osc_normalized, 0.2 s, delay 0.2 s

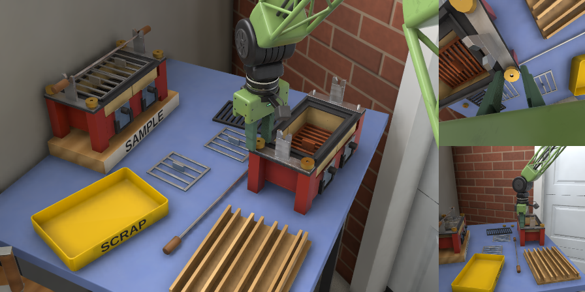R 867 19 126, 0 0 -100, -35 94 0, 33. Base. Camera 65 416 797, 74 -29 -60, -35 -94 1

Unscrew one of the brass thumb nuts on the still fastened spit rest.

[0.000, 0.001, 0.001, -0.001, 0.000, -0.490, 0.36, 0.000, 0.000, 0.000]
